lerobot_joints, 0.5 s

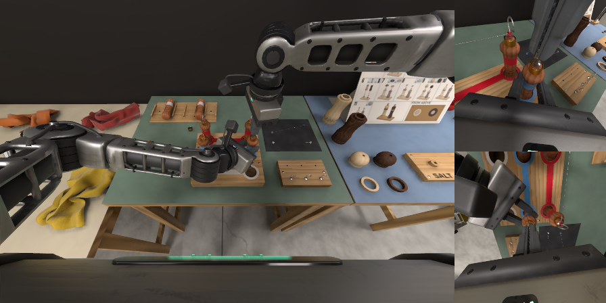R joints 97 30 -99 107 92 -82 -23, 413 -78 167, 4 1 -100, 99 17 4, 1. L joints 62 26 -102 116 -5 -51 78, 413 -79 89, 63 -62 -47, -70 -71 0, 27. Torso joints 474. Base. Head 0 55. Camera 112 1 486, 57 0 -82, 0 -100 0
{"right_j1.pos": 97.1, "right_j2.pos": 29.9, "right_j3.pos": -98.7, "right_j4.pos": 106.6, "right_j5.pos": 92.3, "right_j6.pos": -82.1, "right_j7.pos": -23.4, "right_grip.pos": 1, "left_j1.pos": 61.9, "left_j2.pos": 25.5, "left_j3.pos": -101.6, "left_j4.pos": 115.5, "left_j5.pos": -4.8, "left_j6.pos": -51.4, "left_j7.pos": 78.4, "left_grip.pos": 24, "t1.pos": 473.5, "forward.pos": 0.0, "left.pos": 0.0, "turn_left.pos": 0.0, "pan.pos": 0.0, "tilt.pos": 54.9}

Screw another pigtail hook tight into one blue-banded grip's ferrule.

{"right_j1.pos": 97.4, "right_j2.pos": 28.3, "right_j3.pos": -99.9, "right_j4.pos": 105.2, "right_j5.pos": 93.1, "right_j6.pos": -83.6, "right_j7.pos": 45.6, "right_grip.pos": 0, "left_j1.pos": 61.7, "left_j2.pos": 25.3, "left_j3.pos": -101.6, "left_j4.pos": 115.2, "left_j5.pos": -5.0, "left_j6.pos": -51.1, "left_j7.pos": 78.5, "left_grip.pos": 0, "t1.pos": 474.7, "forward.pos": 0.1, "left.pos": 0.0, "turn_left.pos": 0.0, "pan.pos": 0.0, "tilt.pos": 54.9}
